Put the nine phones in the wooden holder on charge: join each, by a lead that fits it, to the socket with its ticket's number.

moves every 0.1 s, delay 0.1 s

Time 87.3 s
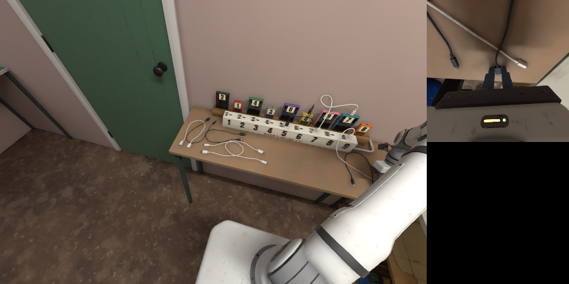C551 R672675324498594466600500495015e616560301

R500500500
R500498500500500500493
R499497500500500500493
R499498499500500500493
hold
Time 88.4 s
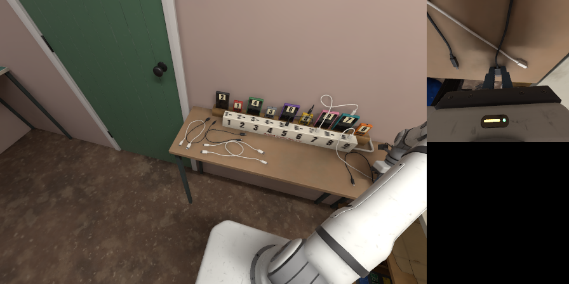C551 R672675323498594466600501495014e616560301

R493472508510500489500
R488473514512499488500
R485476519514498488500
R484479522515498488500
R483483523515499489500
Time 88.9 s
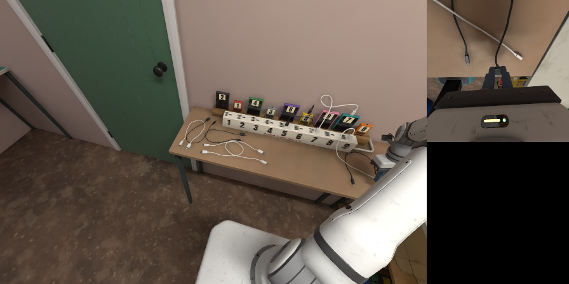C551 R668663329515597483599484495014e604544296

R483486523516499490500
R483487522517498491500
R483488521517498492500
R483489521518499494500
R484490522518499495500
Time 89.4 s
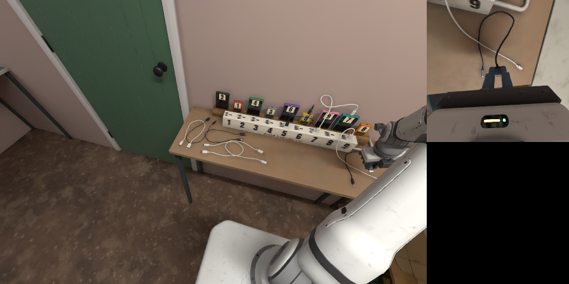C551 R659655340533594512594468490014e592533291

R485491522519499496500
R484492521519499497500
R484491521519499498500
R484491522519499499500
R483491523519498500500
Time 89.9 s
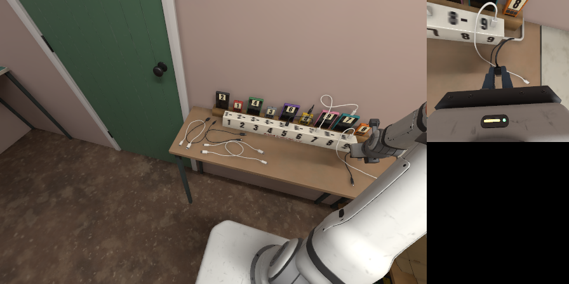C551 R651650351539582541592466480014e586529288

R485491523519498501500
R486491524519498501500
R486492525519498502500
R488493526519498503500
R490495527519497504500
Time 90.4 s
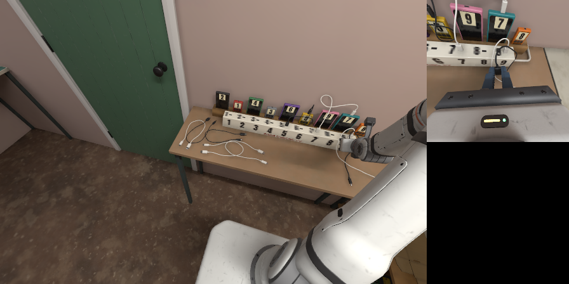C551 R643646364536564568593476473014e586530289

R494499529518497505500
R499503530518497505500
R504507529517497505500
R507511525514498504500
R506511518510499503500
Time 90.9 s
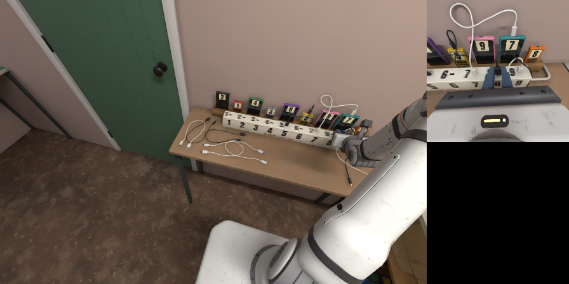C551 R641647379528542586596493472014e594539298

R502510511506499502500
R501507505503500502500
R500505502501500501500
hold
hold
